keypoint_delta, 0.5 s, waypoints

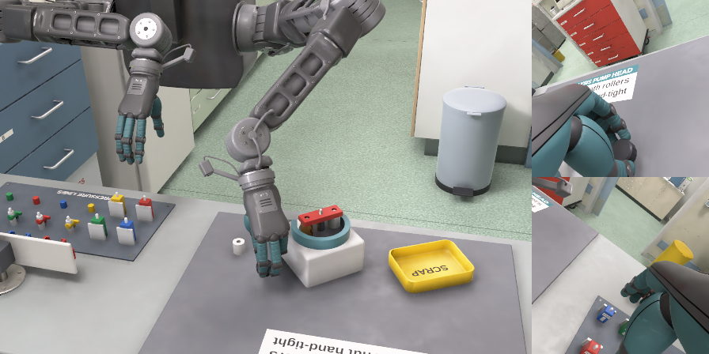R -258 576 1130, 0 100 0, -27 0 -96, 96, tips 15 -12 123, 21 106 124, 4 106 125, -13 107 122. L -27 697 886, 1 100 0, -33 0 94, 22, tips 14 -29 124, 24 -65 125, 6 -66 125, -10 -43 56. Camera 753, -2 50 86, 100 3 0

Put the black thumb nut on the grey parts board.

R500500500 L500526499505500486495500514t502480494i498510497m500510496r500500500
